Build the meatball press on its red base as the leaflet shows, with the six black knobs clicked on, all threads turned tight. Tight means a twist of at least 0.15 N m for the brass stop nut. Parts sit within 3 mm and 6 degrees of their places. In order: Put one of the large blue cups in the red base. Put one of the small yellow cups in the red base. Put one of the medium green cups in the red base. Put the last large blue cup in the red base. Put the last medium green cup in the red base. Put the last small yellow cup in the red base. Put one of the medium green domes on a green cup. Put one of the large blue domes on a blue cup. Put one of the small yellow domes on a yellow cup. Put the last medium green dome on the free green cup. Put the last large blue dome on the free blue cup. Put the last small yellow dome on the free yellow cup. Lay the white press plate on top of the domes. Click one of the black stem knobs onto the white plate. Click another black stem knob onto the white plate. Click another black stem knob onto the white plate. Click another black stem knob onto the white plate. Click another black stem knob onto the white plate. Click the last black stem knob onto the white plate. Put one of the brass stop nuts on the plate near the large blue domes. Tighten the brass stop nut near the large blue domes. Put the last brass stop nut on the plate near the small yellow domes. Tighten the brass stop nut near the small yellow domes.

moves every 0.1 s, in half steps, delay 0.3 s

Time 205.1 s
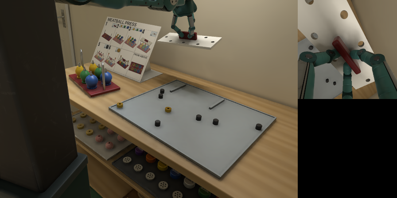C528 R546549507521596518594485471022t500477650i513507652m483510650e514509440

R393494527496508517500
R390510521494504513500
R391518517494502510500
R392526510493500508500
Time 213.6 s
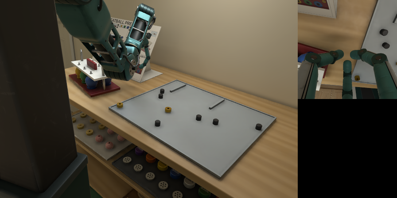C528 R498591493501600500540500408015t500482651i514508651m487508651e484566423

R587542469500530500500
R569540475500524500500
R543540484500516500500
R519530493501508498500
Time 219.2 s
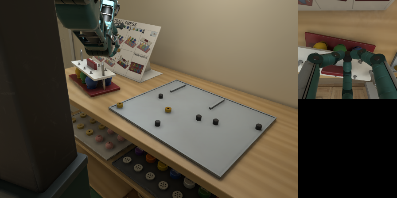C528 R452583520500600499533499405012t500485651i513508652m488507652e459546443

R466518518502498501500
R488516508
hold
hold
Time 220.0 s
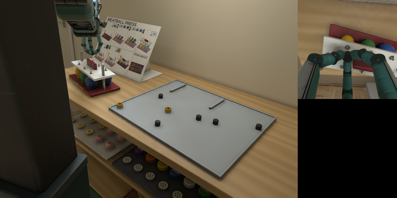C528 R435584529500600500537500407012t500485651i513508652m488507652e452537448

R500526500
R500518500
R500512500
R500512500
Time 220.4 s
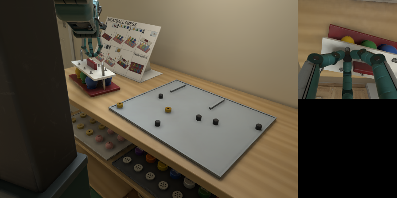C528 R435589529499600501537501407012t500485651i513508652m488507652e452538447

R500512500
R500510500
R500510500
hold
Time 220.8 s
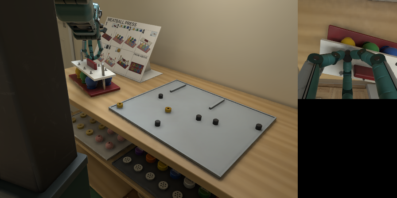C528 R435592529499600501537501407012t500485651i513508652m488507652e452539447

hold
hold
R500506500
R500510500
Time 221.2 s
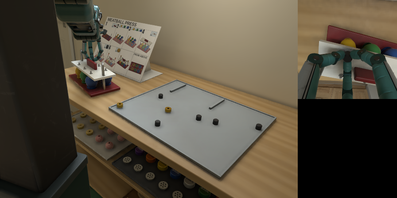C528 R435593529499600501537501407012t500485651i513508652m488507652e452539447

R500512500
R501518498
R501522498
R501526498
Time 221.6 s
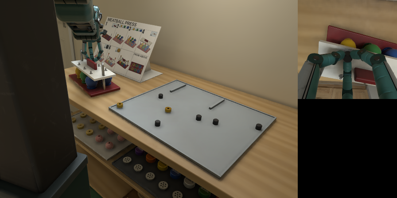C528 R435594529499600502537502407012t500486651i513508652m488507652e452539447

Rt500524484i469483476m531483476
R501522498
R501514498
R501504498
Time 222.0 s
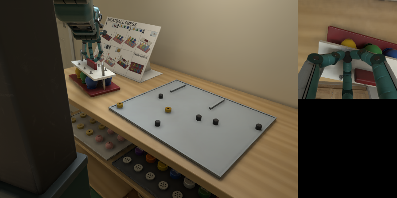C528 R435594529499600502537503407012t500486651i513508651m488507652e452539447

R500496500
R502490501
hold
R501492498
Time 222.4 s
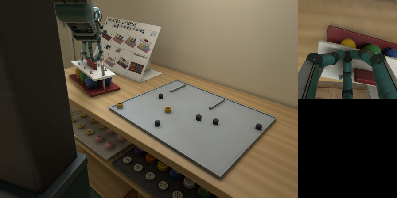C528 R435594529499600501537501407012t500486650i513508651m488507652e452539447

hold
hold
hold
R500504500
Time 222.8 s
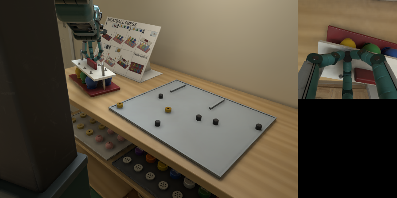C528 R435593529499600501537501407012t500485650i513508651m488507652e452539447

R500510500t500519490i476486484m525487483
Rt500507497i491495496m509495496
Rt500499500i501500500m499500500
Rt500499500
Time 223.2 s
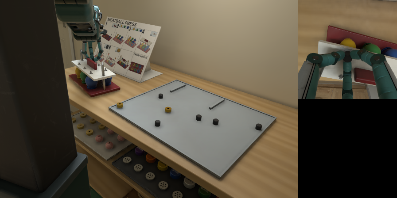C528 R435594529499600501537501407012t500485651i513508651m488507652e452539447

R500504500t500499499i501501499m499501499
Rt500498499i501501499m499501499
hold
Rm499501500
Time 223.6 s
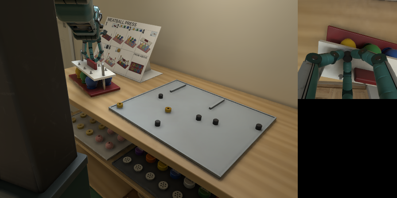C528 R435594529499600501537501407017t500483651i515509652m486508652e452539447

R500496500
R500472500t500501500
R501448498t500500501i502501501m497501501
R511444493t500499502
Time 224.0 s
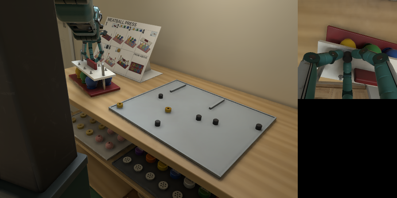C528 R435594529499600501537501407020t500481650i516509651m485509652e452539447

R527456484500502500500t500496502i503502501m496502501
R551474468502504501500
R573490455504506501500m498501500
R584504445503508500500
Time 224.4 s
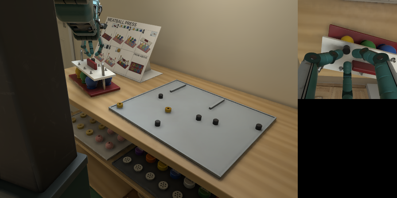C528 R437584527499600502537502407024t500480652i518510652m482510652e453540446

R588508441502510501500t500499500
R589514439502510501500
R589516442502510501500
R589518442502510501500
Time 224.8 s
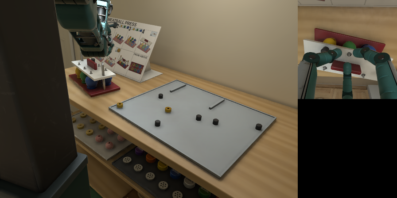C528 R454583517498600505531505405028t500478653i519511652m480511652e462555438

R589520442502510501500
R588522441501510498500
R588520441503512500500
R588522441502512501500
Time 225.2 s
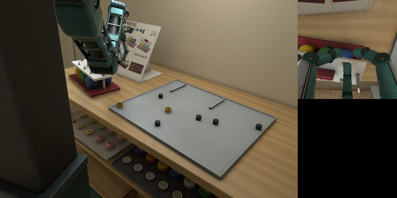C528 R472587504498600507524508403028t500477652i519511652m480511652e471565427

R586522442502510501500
R586522442503510500500
R586524442503510500500
R586526442503510500500
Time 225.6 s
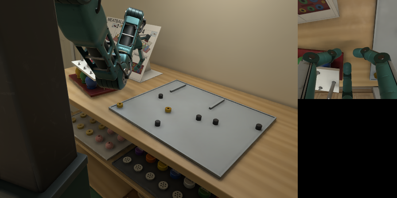C528 R491591492498600510516510402028t500477652i519511652m480511652e478572417

R585528444503512500500
R582532444503512500500
R574534450503510500500
R551536465501506498500
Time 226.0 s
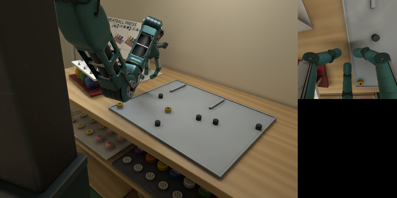C528 R509597480498599513508513401028t500477652i519511652m480511652e484576406

R528534479
R512522492
hold
R499500502
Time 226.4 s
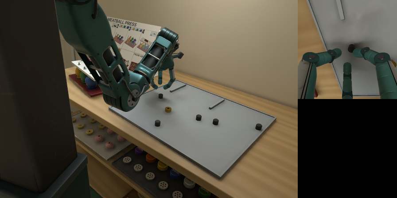C528 R521604472499599514504514401028t500477652i519511652m480511652e486579400

hold
hold
hold
R498518499
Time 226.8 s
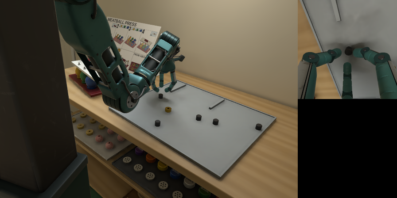C528 R521605472500599514504514401028t500477652i519511652m480511652e486579399

R497536500
R497542500
R497536500
R498522499
hold
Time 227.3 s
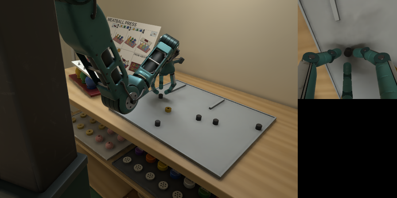C528 R521610472500599514504514401028t500477652i519511652m480511652e484580398

hold
Rt500503500i498499500m502499500
Rt500505500i496498500m504498500
Rt500505500m504498500
